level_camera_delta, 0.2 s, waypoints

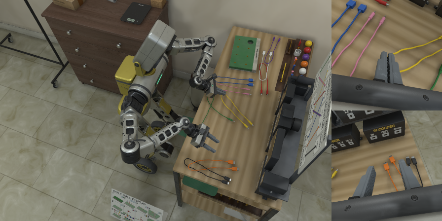R 149 1287 594, 75 57 -32, -39 0 -92, 45. L 249 1418 1006, 82 57 -3, -3 0 -100, 2. Base. Camera 2292, -6 84 53, 100 7 0

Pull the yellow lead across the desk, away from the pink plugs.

L478511504501490501498 B500500500
